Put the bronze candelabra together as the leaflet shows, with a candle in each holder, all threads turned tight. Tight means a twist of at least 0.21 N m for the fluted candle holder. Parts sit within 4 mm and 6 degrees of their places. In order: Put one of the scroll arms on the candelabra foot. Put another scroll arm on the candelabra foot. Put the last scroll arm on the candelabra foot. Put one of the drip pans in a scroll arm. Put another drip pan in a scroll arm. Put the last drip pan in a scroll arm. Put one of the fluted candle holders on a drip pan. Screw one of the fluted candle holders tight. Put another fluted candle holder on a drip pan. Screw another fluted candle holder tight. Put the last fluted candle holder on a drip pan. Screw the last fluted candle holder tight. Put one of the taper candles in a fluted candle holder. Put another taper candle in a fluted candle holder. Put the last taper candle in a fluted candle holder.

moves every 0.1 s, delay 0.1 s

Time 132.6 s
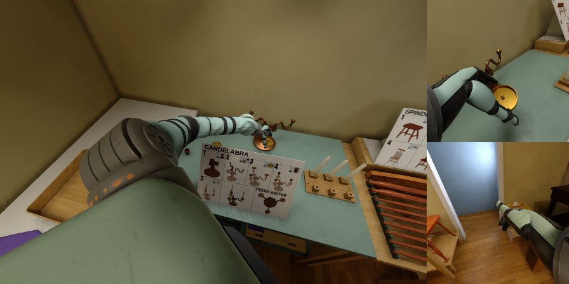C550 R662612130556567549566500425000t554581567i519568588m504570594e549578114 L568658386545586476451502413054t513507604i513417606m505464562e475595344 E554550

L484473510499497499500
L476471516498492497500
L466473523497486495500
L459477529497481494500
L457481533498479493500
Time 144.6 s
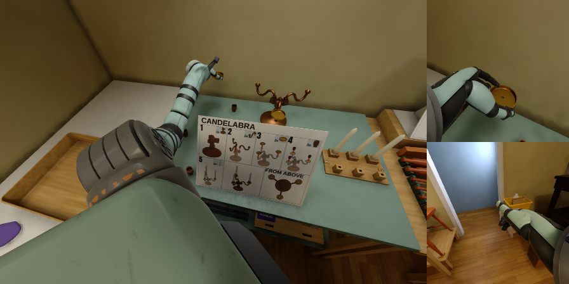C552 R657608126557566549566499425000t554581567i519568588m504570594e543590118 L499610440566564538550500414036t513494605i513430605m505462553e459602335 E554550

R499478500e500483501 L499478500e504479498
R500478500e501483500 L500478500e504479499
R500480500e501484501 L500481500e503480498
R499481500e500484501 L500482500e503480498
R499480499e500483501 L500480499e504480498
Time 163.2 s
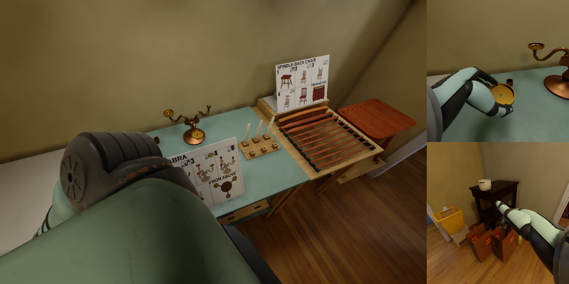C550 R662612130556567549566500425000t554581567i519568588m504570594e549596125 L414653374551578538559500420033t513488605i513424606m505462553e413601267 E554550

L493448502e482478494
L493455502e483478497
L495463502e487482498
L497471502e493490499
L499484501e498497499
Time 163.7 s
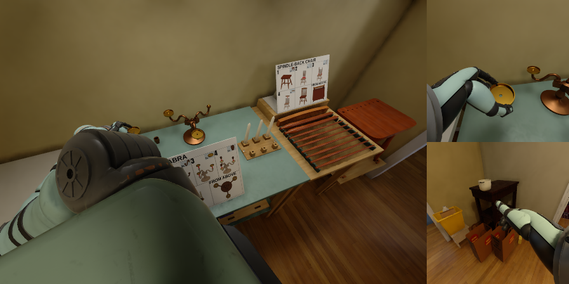C550 R662611130556567549566500425000t554581567i519568588m504570594e550596125 L411628374551577537559500419033t513488605i513423606m505462553e405592266 E554550

L500495501
hold
hold
B500500499
B500504490
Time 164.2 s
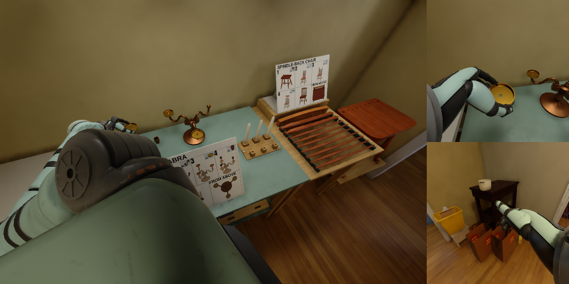C550 R662611130556567549566500425000t554581567i519568588m504570594e550596124 L410626374551577537559500419033t513488605i513423606m505462553e405592265 E554550

B500510473
B500515457
B501519446
B501521441
B501520444
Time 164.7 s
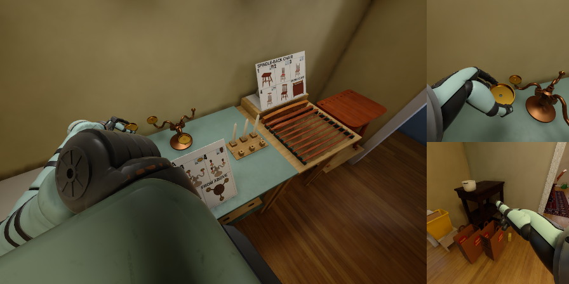C550 R662611130556567549566500425000t554581567i519568588m504570594e550596125 L410626375552577538559500419033t513488605i513423606m505462553e405592266 E554550

B501516454
B500511469
hold
hold
hold
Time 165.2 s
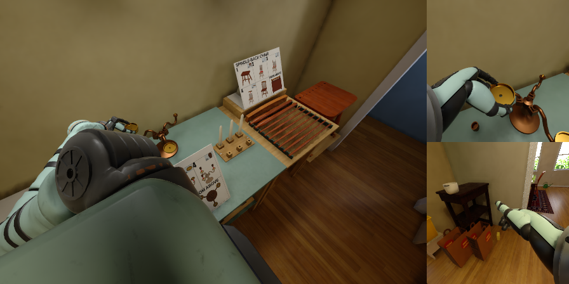C550 R663611129556567549566500425000t554581567i519568588m504570594e550596124 L411626374551577537559500419033t513488605i513423606m505462553e406592264 E554550

hold
hold
Lt502485497
hold
hold
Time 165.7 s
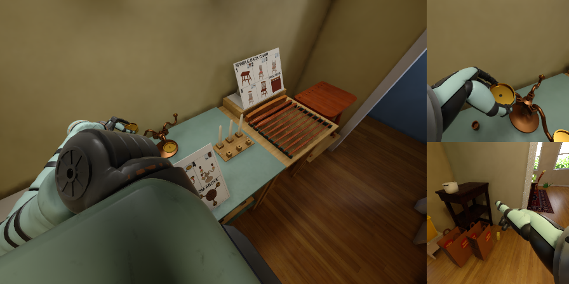C550 R662611130556567549566500425000t554581567i519568588m504570594e550596124 L411626374551577537559500419032t514488604i512423606m505462553e406592265 E554550

hold
L502497502
L505492515
L509487531
L514486543499500501500
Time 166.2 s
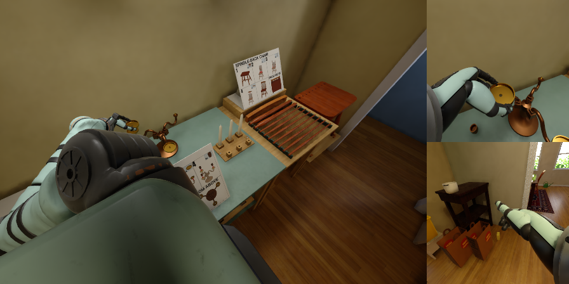C550 R662612130556567549566500425000t554581567i519568588m504570594e549596125 L412623381552577537559500419032t514488604i512423606m505462553e404592273 E554550

L520486550
L528493552499500501500
L534504551
L534516547
L532527542
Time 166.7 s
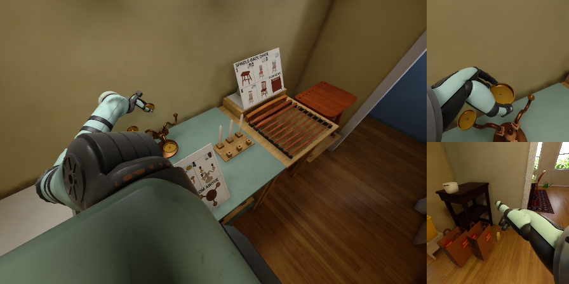C550 R662611130556567549566500425000t554581567i519568588m504570594e549596124 L427623408551578536558499419032t514487604i512423606m505462553e410596300 E554550

L525535535
L517538527
L510535516
L505529507
L502517501
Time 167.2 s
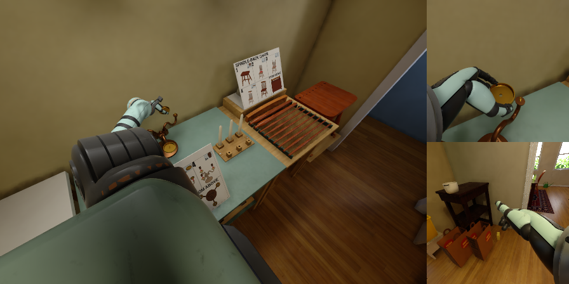C550 R662611129556567549566500425000t554581567i519568588m504570594e549596124 L435642420551578536559499419032t514487604i512423606m505462553e422602312 E554550

hold
hold
hold
Lt500486498i501515500
hold
L504500503
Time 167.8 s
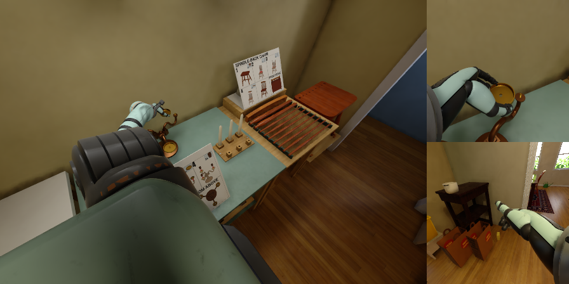C550 R662611130556567549566500425000t554581567i519568588m504570594e549596124 L435643420551578536559500419032t514488604i512423606m505462553e423603312 E554550

L510501508500500499500
L515501511
L517501512501500499500
L517502512501500499500
L515503511500500499500
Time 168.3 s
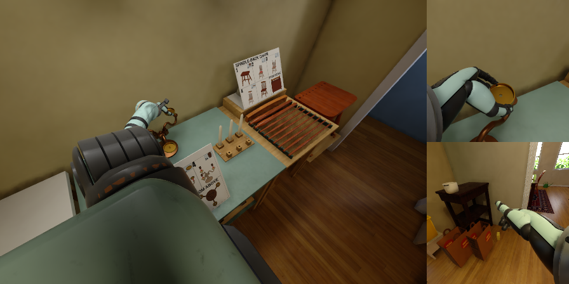C550 R662611130556567549566500425000t554581567i519568588m504570594e549596124 L441645425552577537559499419032t514488604i513424606m505462553e428604317 E554550

L511505508500500499500
L506507504
L502506501
hold
hold
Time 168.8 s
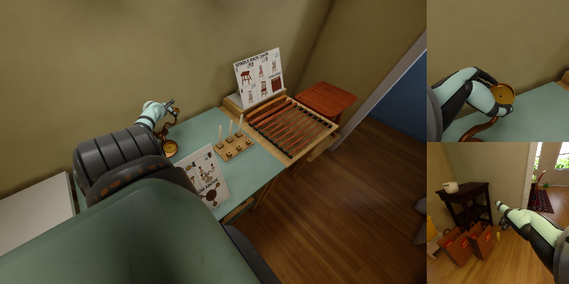C550 R662611130556567549566500425000t554581567i519568588m504570594e549596124 L445648428553576537559498419032t514488604i513424606m505462553e432605320 E554550

hold
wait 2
L500500500501500500500
L500500499
L501500499
L501501500
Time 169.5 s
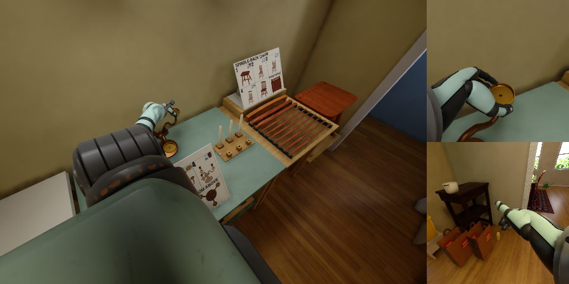C550 R662611130556567549566500425000t554581567i519568588m504570594e549596124 L445649428553576538559499419032t514488604i513424606m505462553e432605319 E554550

L500502500
L500502500
L500503500
L501504500
L501505500
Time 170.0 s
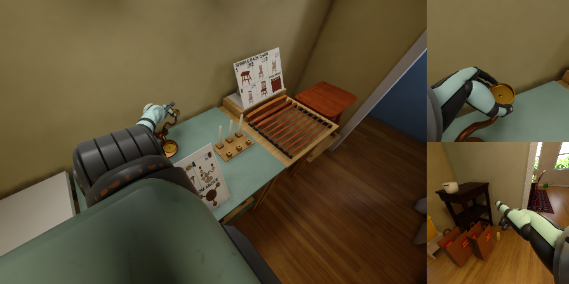C550 R662611130556567549566500425000t554581567i519568588m504570594e549596124 L445651428553576538559499419032t514488604i513424606m505462553e432605320 E554550

L500504500
L500503500
hold
hold
Lt500488499i501512501
Lt500496500i500505501
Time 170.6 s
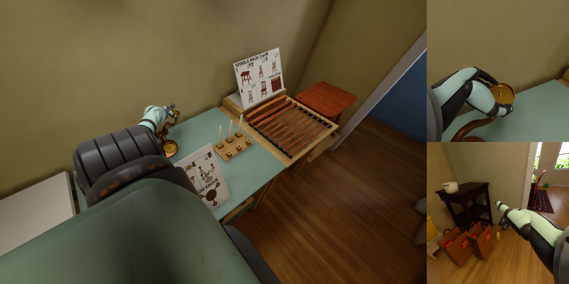C550 R662611130556567549566500425000t554581567i519568588m504570594e549596124 L445653428553576538559499419032t514488604i513423606m505462553e433605320 E554550

Lt500501500i499500500
Lt500501500i500499500
Lt500502500i500499500
Lt500502500i500498500
Lt500506500i500495500m500500501
Lt499516500i500491498m500501504
Lm500501506
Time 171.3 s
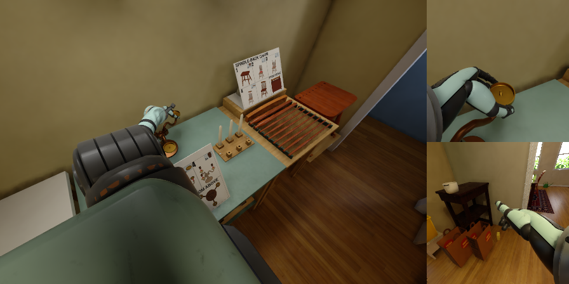C550 R662611130556567549566500425000t554581567i519568588m504570594e549596124 L445653428553576538559499419041t514493605i513417606m505462554e433605320 E554550

Lm500501506
Lt499504499i500499500m500500505
Li500502501
Li500503501m500500502
hold
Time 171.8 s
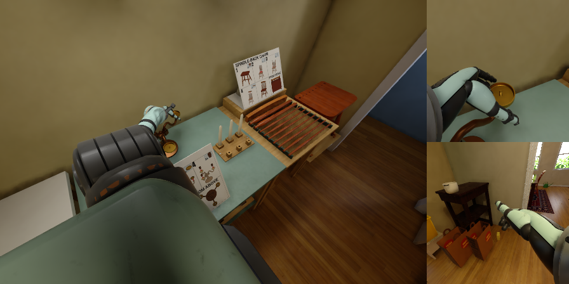C550 R662611130556567549566500425000t554581567i519568588m504570594e549596124 L445653428553576538559499419056t513507604i513413604m505463561e433605320 E554550

Lm500500501
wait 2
L497488497
L491478493
L482475487500501501500
L473475482499502502500
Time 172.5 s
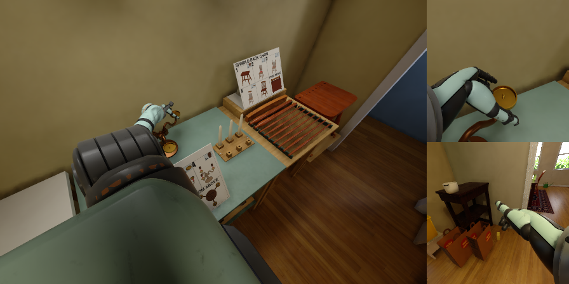C550 R662611130556567549566500425000t554581567i519568588m504570594e549596124 L442647425553576538559499419055t513507604i513415605m505463562e427604316 E554550

L464480475497503504500
L456486470496504505500
L452492468496505506500
L451496469496505506500
L451501469496505506500
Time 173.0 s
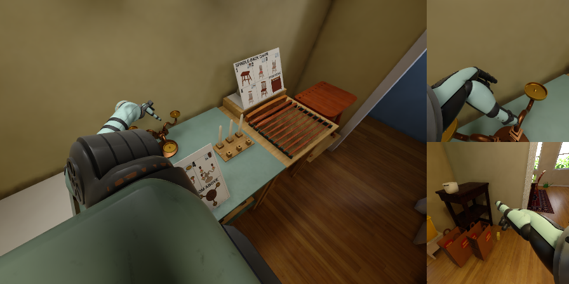C550 R662611130556567549566500425000t554581567i519568588m504570594e549596124 L419640410547583530553500415055t513507604i513415605m505463562e409593303 E554550

L451505469496505506500e483486479
L452508469496505507500
L454511469496506509500
L458517468494508512500
L463525467493510516500
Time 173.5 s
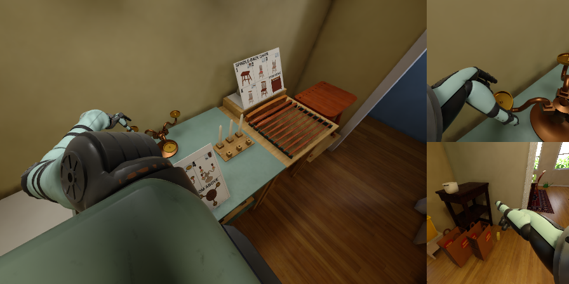C550 R662611130556567549566500425000t554581567i519568588m504570594e550596124 L392644392537591519544500410055t513507604i513415605m505463562e402588293 E554550

L472534468493512519500
L482541471493512520500
L489544477494511518500
L494542483496509515500
L498535490498506510500
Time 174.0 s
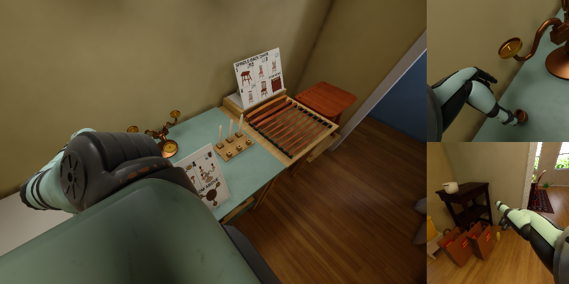C550 R662611130556567549566500425000t554581567i519568588m504570594e550596124 L379666376507600502523501403055t513507604i513415605m505463562e406594291 E554550

L500527495499503505500
L501516499
L501504500499500501500
L500499500
hold
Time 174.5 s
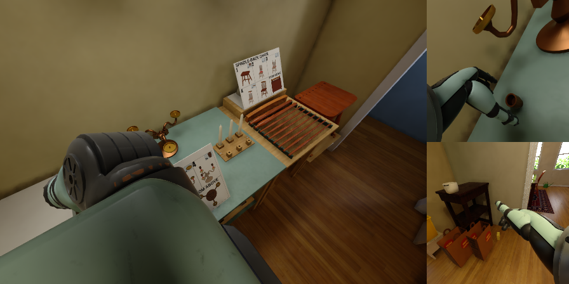C550 R662611130556567549566500425000t554581567i519568588m504570594e549596124 L379676373500600500519500402055t513507604i513415605m505463562e409598293 E554550

hold
hold
Lt500501500i501499500m500500503
Lt500502500i503498500m499496519
Lt500503500i506497500m499476537
Lm500456538
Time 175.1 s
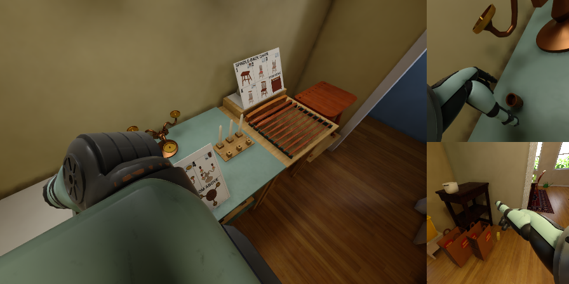C550 R662611130556567549566500425000t554581567i519568588m504570594e550596124 L379676373500600500519500402058t513508604i515413605m505463574e409598293 E554550

Lt500502500i504498500m501455524
Lm501467507
Lm501483500
hold
L501500501t500498501i500503501m500503500
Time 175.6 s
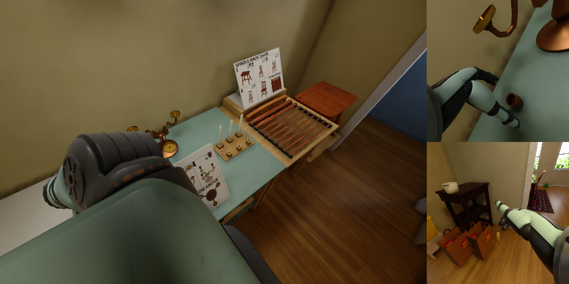C550 R662611130556567549566500425000t554581567i519568588m504570594e550596124 L379676373500600500519500402081t513510603i520412605m505412605e409597293 E554550

L501507501t500492501i500508500m500511500
L501513500t500487501i500511500m500512500
L502516500i501510500m500512500
L501516501t500491501i501510500m500512500
L500513501t500495499i500504500m500505500
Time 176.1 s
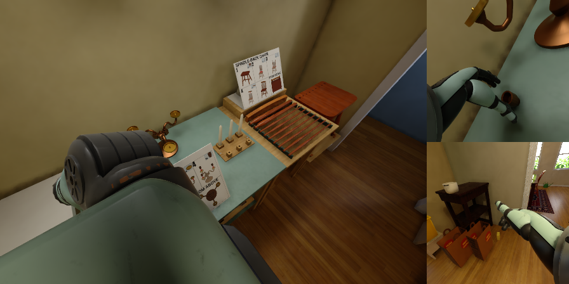C550 R662611130556567549566500425000t554581567i519568588m504570594e550596124 L379682373500600500519500402061t513498606i520425606m505425605e414601298 E554550

L501510501t500497498i500503500m500505500
L501506500t500494499i500503500
Lt500499500m500504500
Lt500499500i500501500m500501500
Lt500499500m500501500
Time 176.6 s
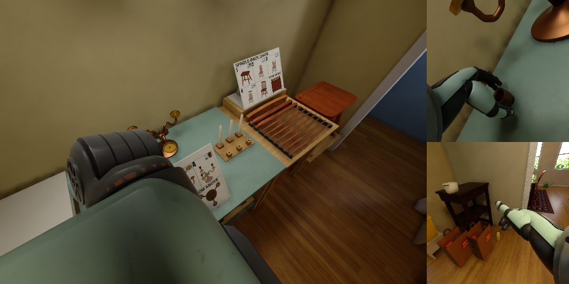C550 R662611130556567549566500425000t554581567i519568588m504570594e549596124 L379686373500600500519500402048t513493605i520431606m505432605e416602301 E554550

Lt500493499i500502499m500503499
Lt500496500i500504500m500505500
L500498500t500495500i500505500m500505500
Lt500496500i500505500m500504500
Lt500496500i500505500m500505500
L501499500t500496500i500505500m500505500
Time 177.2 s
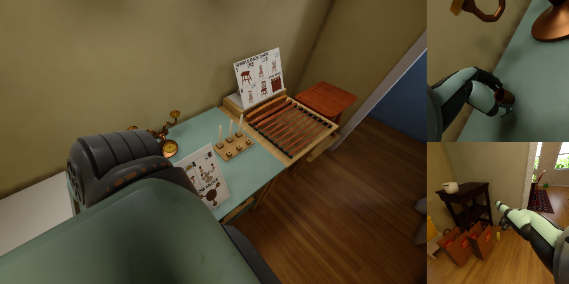C550 R662611130556567549566500425000t554581567i519568588m504570594e549596124 L379686373500600500519500402036t513486604i520436605m505438605e416602301 E554550

Lt500496500i500505500m500505500
Lt500496500i500505500m500505500
Lt500496500i500505500m500499500
Lt500496500i500505500m500498500
Lt500501500
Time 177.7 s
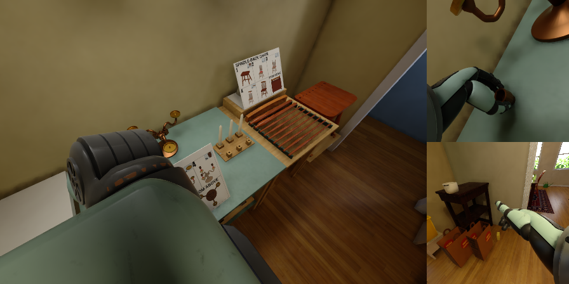C550 R662611130556567549566500425000t554581567i519568588m504570594e549596124 L379686373500600500519500402026t513481605i520443606m505442606e416602301 E554550

Lt500496499i499503499m500504499
Lt501490498i499505498m500507498
Lt501487497i499505498m500508498
Lm500505499
Lt501490498
